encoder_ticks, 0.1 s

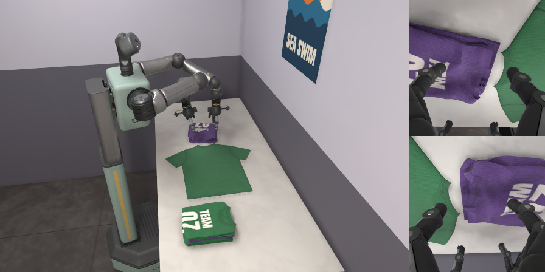R joints 98 -14 -113 90 -72 -3 118, 446 113 918, 19 -7 -98, 26 97 -2, 85, tips 0 -52 145, 23 102 129, 0 51 147, -23 103 129. L joints 97 10 -119 72 -66 17 -131, 595 73 914, -5 -1 -100, -25 -97 2, 85, tips 0 52 145, 23 -103 129, 0 -51 146, -23 -102 130. Torso joints 788. Base. Camera -151 -1500 1939, 33 77 -54, 92 -40 -1
3159,1892,768,3068,1228,2019,3391,85,0,-52,145,23,102,129,0,51,147,-23,103,129,3150,2159,697,2864,1296,2246,552,85,0,52,145,23,-103,129,0,-51,146,-23,-102,130,788,0,0,2048

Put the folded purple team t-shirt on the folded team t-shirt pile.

3159,1875,775,3041,1229,2024,3383,86,0,-53,145,23,103,129,0,51,147,-23,103,129,3161,2164,690,2860,1287,2252,540,86,0,52,145,23,-103,129,0,-51,146,-23,-102,129,788,0,0,2048
